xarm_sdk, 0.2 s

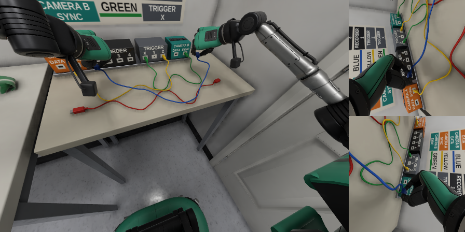R 680 -313 907, 66 -24 -72, 34 94 -1, 5, tips 15 32 124, 16 59 126, 7 45 63, -10 42 56, -22 42 51. L 633 84 910, 60 39 -70, -54 84 1, 4, tips 15 -35 124, 17 -61 126, 7 -45 63, -10 -42 56, -22 -42 51. Base. Camera 213 -28 1136, 56 -26 -79, -31 -95 10
right.set_servo_cartesian([679.7, -313.4, 907.2, -179.5, 44.2, 160.7])
right.set_gripper_position(42)
right.move_thumb(15.0, 32.4, 124.1)
right.move_index(15.6, 59.2, 125.5)
right.move_middle(6.7, 45.1, 62.8)
right.move_ring(-10.2, 42.1, 56.3)
right.move_little(-22.0, 41.7, 50.9)
left.set_servo_cartesian([633.4, 84.2, 909.8, 179.2, 45.2, -148.2])
left.set_gripper_position(31)
left.move_thumb(15.0, -34.8, 124.5)
left.move_index(16.7, -61.3, 126.4)
left.move_middle(6.9, -45.4, 63.1)
left.move_ring(-10.1, -42.2, 56.4)
left.move_little(-21.8, -41.7, 51.2)
base.move(0.0, 0.0, 0.0)

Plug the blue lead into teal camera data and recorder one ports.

right.set_servo_cartesian([705.7, -286.0, 894.7, -179.5, 44.2, 170.7])
right.set_gripper_position(0)
right.move_thumb(16.0, 45.2, 120.2)
right.move_index(17.5, 46.5, 121.0)
right.move_middle(6.6, 45.2, 62.5)
right.move_ring(-10.6, 41.7, 56.8)
right.move_little(-21.7, 41.9, 50.6)
left.set_servo_cartesian([662.6, 91.1, 896.2, 179.2, 44.5, -158.2])
left.set_gripper_position(0)
left.move_thumb(16.8, -50.3, 119.7)
left.move_index(18.4, -46.2, 121.3)
left.move_middle(6.9, -45.4, 63.0)
left.move_ring(-10.1, -42.1, 56.7)
left.move_little(-21.2, -41.2, 51.2)
base.move(0.1, 0.0, 0.0)
